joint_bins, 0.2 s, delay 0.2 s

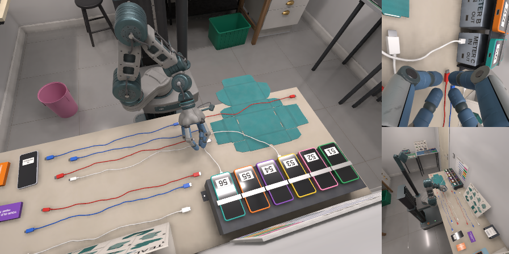R joints 54 -135 9 145 49 8 107, 447 89 899, 77 5 -64, 50 -67 55, 20, tips 0 -19 157, 20 0 157, 0 20 158, -19 0 158. Torso joints 519. Base. Camera 779 -64 1668, -47 17 -86, 29 96 2

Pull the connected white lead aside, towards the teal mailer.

133 132 145 120 122 111 124 32 128 128 128 128 128 128 128 128 128 128 128 128 128 128 128 128
